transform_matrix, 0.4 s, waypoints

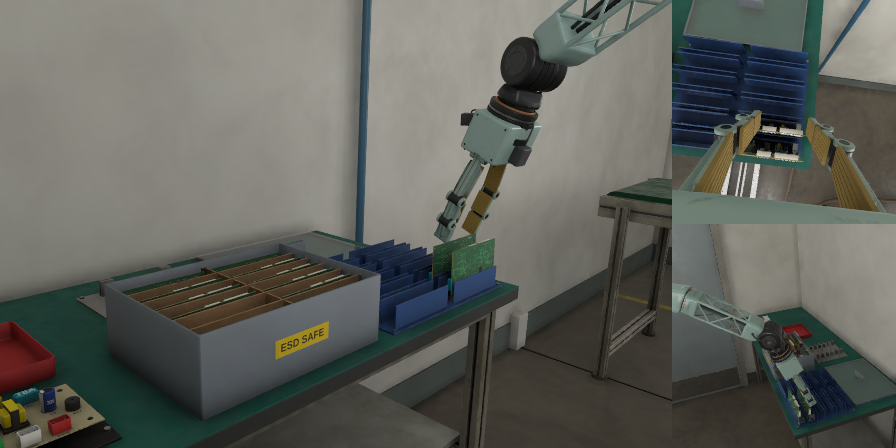R 1098 -246 873, 37 0 -93, 0 -100 0, 86. Base. Camera 464 761 1160, 68 -70 -24, -71 -70 2
matrix: 0.929 -0.002 0.371 1.098 -0.002 -1.000 0.001 -0.246 0.371 -0.001 -0.929 0.873; gripper: 0.086
base: 0.000 0.000 0.000

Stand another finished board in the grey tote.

matrix: 0.926 0.005 0.378 1.099 0.006 -1.000 -0.001 -0.246 0.378 0.003 -0.926 0.873; gripper: 0.066
